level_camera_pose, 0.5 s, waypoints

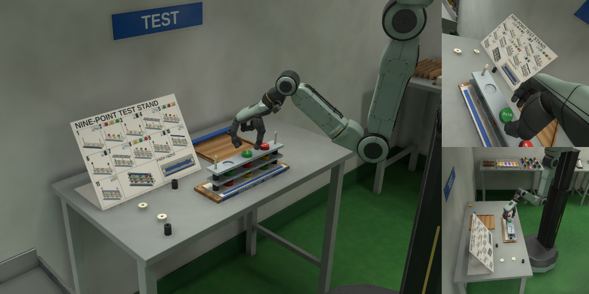R 96 719 1545, 0 100 0, -94 0 34, 47, tips 19 24 149, 30 91 150, 8 89 150, -13 50 73. Base. Camera 863, 0 43 90, 100 0 0
R524680636500600500406500534047t500500500i500500500m500500500r500500500 B500500500

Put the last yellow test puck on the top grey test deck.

R525669658500600500417500555047t500499500i501498500r500498507
